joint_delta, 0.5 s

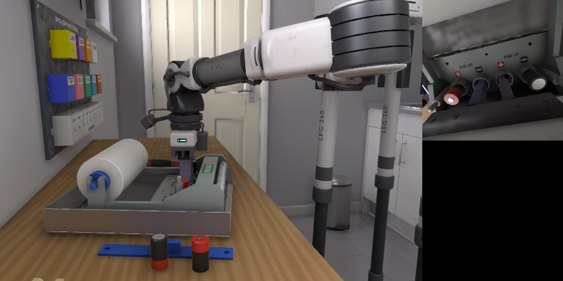R joints -52 95 96 133 90 82 -49, 583 -87 50, 0 -1 -100, -52 -86 1, 26. Torso joints 674. Base. Camera 861 564 278, -45 -87 -19, -89 46 -1

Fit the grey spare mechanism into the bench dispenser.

R497494511506523487500474 B500500500
